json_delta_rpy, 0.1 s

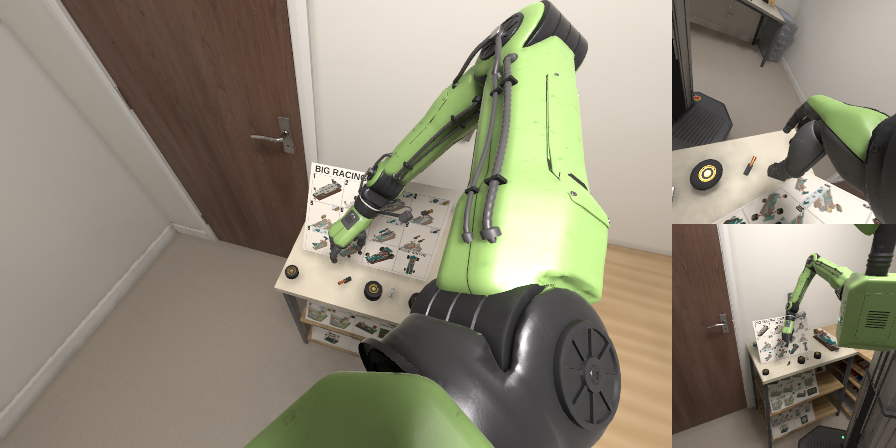R 362 -280 175, 0 -1 -100, 14 99 -1, 39, tips 15 10 125, 15 84 126, 6 44 74, -10 40 66. Base. Head -38 52. Camera 109 -47 741, 48 -38 -79, -61 -79 0

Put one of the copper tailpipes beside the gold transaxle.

{"arm": {"position": {"x": 1.9, "y": 1.3, "z": -6.6}, "rotation": {"roll": 0.5, "pitch": 0.2, "yaw": 0.1}}}
